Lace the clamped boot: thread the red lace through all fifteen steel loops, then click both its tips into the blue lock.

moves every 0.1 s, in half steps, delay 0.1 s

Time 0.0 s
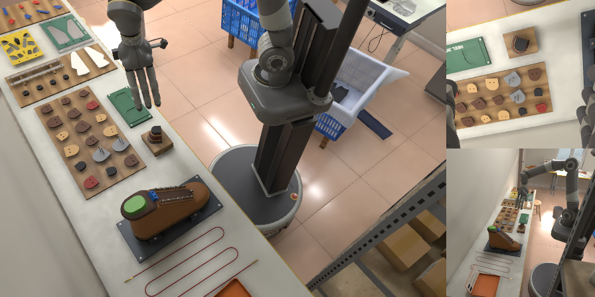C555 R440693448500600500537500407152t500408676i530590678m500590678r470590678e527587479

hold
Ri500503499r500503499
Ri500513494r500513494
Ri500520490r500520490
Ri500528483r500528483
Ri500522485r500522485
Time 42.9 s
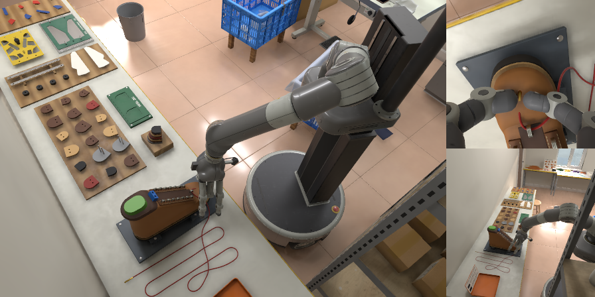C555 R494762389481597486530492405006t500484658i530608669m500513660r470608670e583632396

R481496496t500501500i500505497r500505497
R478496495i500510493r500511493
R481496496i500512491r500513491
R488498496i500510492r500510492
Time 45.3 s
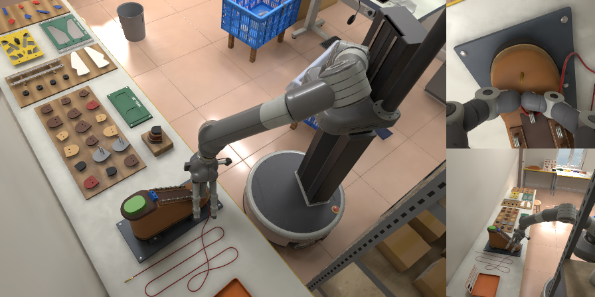C555 R488761387481597486530492405000t500489658i530624657m500509660r470623659e580634396

Rt500501499m500497499r500502498
Rt500503498i500495505m500494497r500498501
Ri500493506r500495504
Ri500493506r500495504
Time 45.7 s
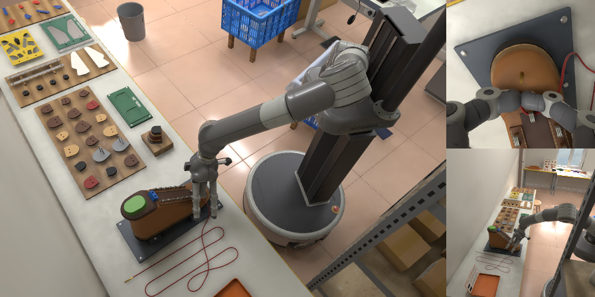C555 R488761387481597486530492405000t500489659i530624658m500508661r470621660e580634396

Ri500494505r500498502
hold
R500500500498504501500i500500499r500501499
R501486509493512504500
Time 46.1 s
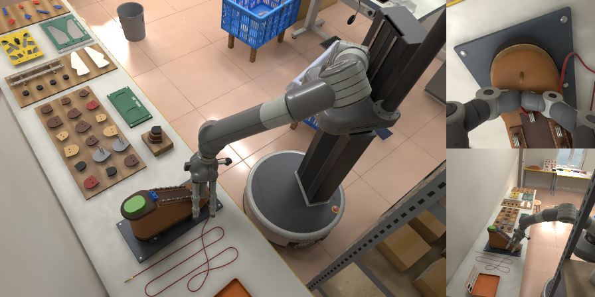C555 R488761387481597486530492405000t500489659i530614666m500508661r470614666e580634396

R501472516487522509500i500499501r500499501
R498472526477536515500i500493504r500497502
R493484529470546520500i500493504
R491492530473546518500i500499500r500499501
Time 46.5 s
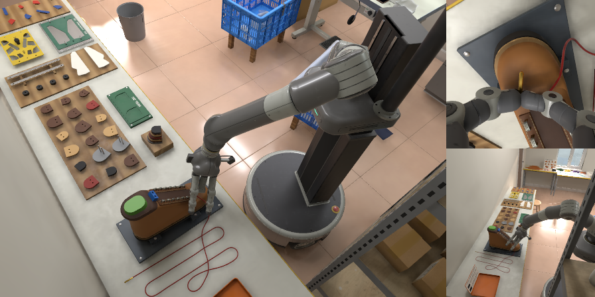C555 R488757390472594480514483402000t500489659i530614666m500508661r470614666e582627399

R493494526477540515500i500507495r500498501
R490492525477538515500r500497502
R484492527477542515500r500496503e531524467
R480492528473546513500r500493505e544548450
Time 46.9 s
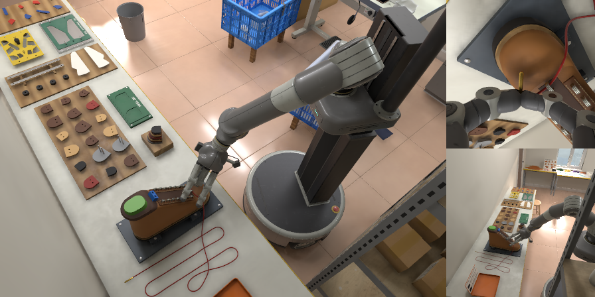C555 R488756393456586474492467406000t500489659i530607671m500508661r470618663e584623402

R488492515469544515500r500495503e556562439
R491488504466544520500e564574437
R488484496459546522500r500496502e561568448
R491486472461538521500r500495503e556558461
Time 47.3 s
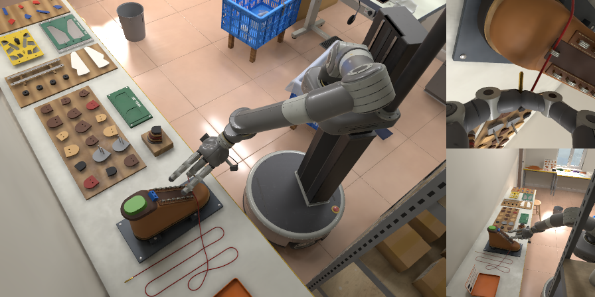C555 R483753399435572475465443426000t500489659i530610669m500508661r470610668e594635390

R499490451468528516500e558548469
R501496444481516510500e546534479
R500500450e528520488
R495500460
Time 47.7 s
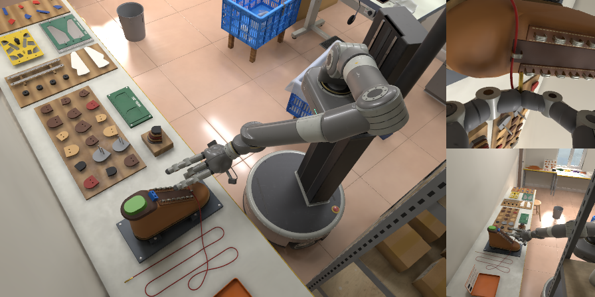C555 R482750391422558476458424451000t500489659i530610669m500508661r470605671e605644384

R492500469
R495500482
hold
hold
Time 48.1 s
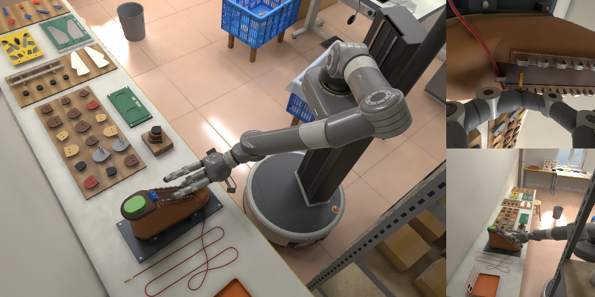C555 R481750384422558475459423451000t500489659i530610669m500508661r470605671e607645383

hold
R502502496498500501500
R505504489498502501500
R507504488501508502500
R509504489501512502500
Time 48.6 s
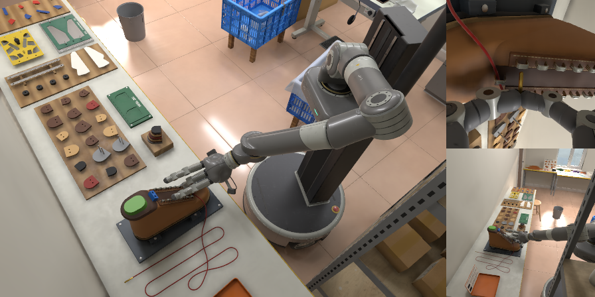C555 R481751383422557475459423452000t500489659i530610669m500508661r470605671e608646383

R509502489501512502500
R507502488498510501500
R507504488492508496500
R506506491486504493500
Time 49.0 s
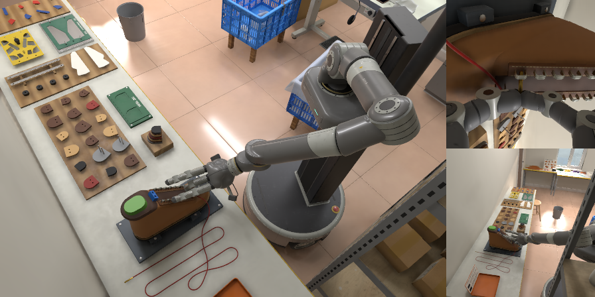C555 R483751380419556482456422455000t500489659i530610669m500508661r470605671e614650381

R502504496482496490500
R502504496479492490500
R499504498476490489500
R502502499479488490500
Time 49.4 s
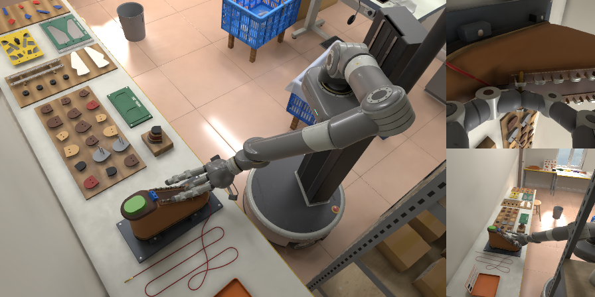C555 R484752379423559476451421463000t500489659i530610669m500508661r470605671e606643384

R500500500486492493500
Re489494505
hold
hold
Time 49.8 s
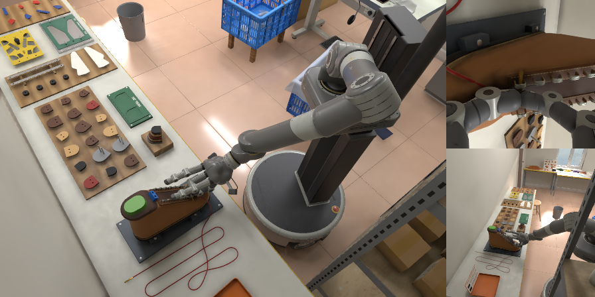C555 R484753378428559464448419471000t500489659i530610669m500508661r470605671e597638388

R500500500i500505496m500495497r500501500
Rt500501498m500498497r500505497
Rt500497499i500509493m500503499r500513491
Rt500495499i500508494m500506499r500517487
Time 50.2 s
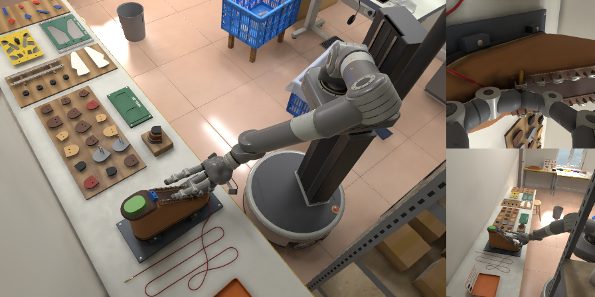C555 R484753378428559464449419471000t500489659i530610669m500508661r470607671e597638388

Rt500494500i500515488m500506500r500514489
Rt500496500i500511491
Ri500505496r500504497
Ri500503497
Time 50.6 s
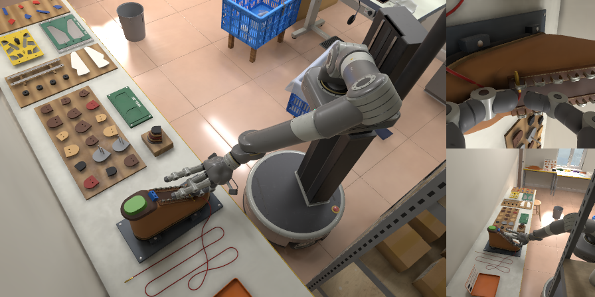C555 R484753378428559464449419471007t500484658i530622660m500514660r470623658e597638388

hold
hold
R503498501i500503497
R512492500504496499500i500504496
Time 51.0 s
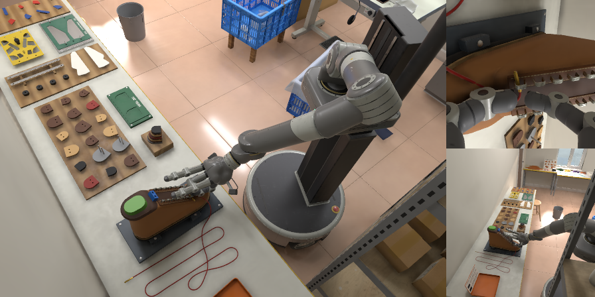C555 R484753378428559464448419471007t500484657i530622660m500515660r470625657e597638388

R521486496508490497500
R526488485511484495500
R525494479513482494500
R515498483509488496500
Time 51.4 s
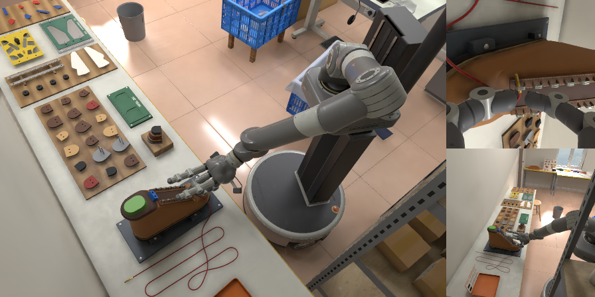C555 R488751377432562462449422463008t500483658i530622659m500515660r470625657e599633390

hold
hold
hold
hold
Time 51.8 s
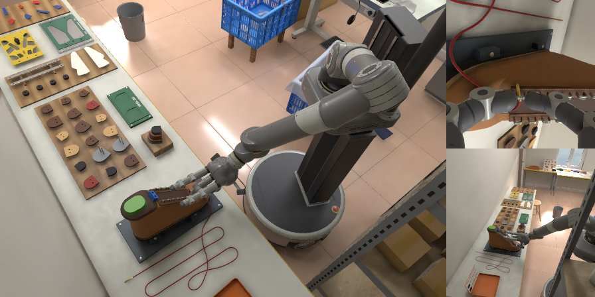C555 R490751375435565461450425457008t500483658i530622659m500515660r470625657e599631391

R493508497498500501500
R487516492497500502500
R487516492
R490512492498498501500
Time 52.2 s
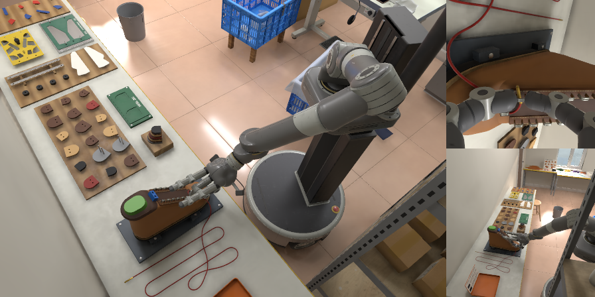C555 R489753374434564461451424458008t500483658i530622659m500515660r470625657e598633390

R494508494
R495508496
R495508496
hold
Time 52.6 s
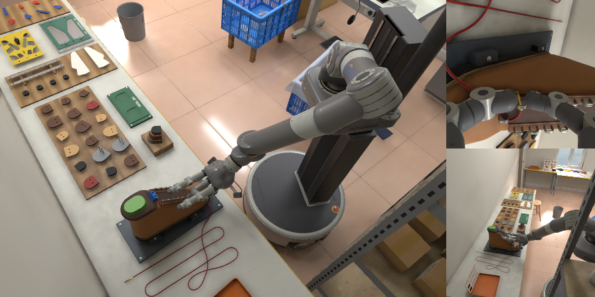C555 R487754373434564460451424458007t500484657i530622659m500515660r470625657e596635390

Rt500498502
R496506498499500503500
Rt500497502
hold
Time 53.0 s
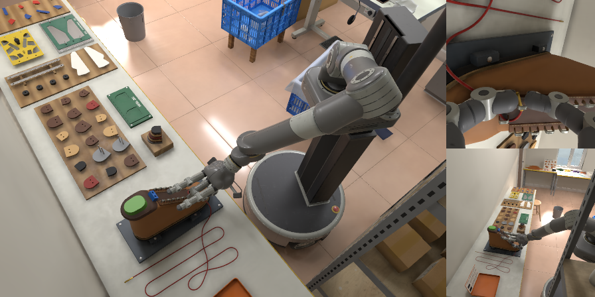C555 R488754373434564460451424458006t500485657i530622659m500515660r470625657e596635390

Rt500498503i500503497m500499500
Rt500504502m500495500
Rt500504501
Rt500504501i500503497m500495500
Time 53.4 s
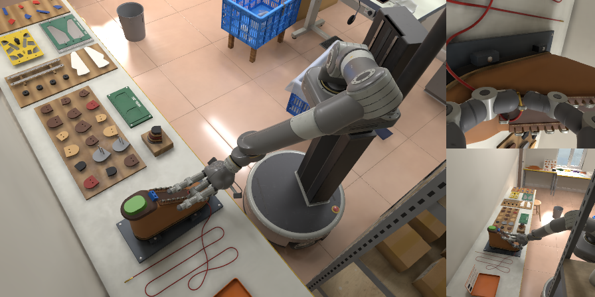C555 R488754373434564460451424457002t500487658i530621660m500512660r470625657e597635390

Rt500504501m500495500
Rt500503501m500494500
Rt500500499i500503497m500496498r500499501
Rt500502498i500499500m500494496r500496504
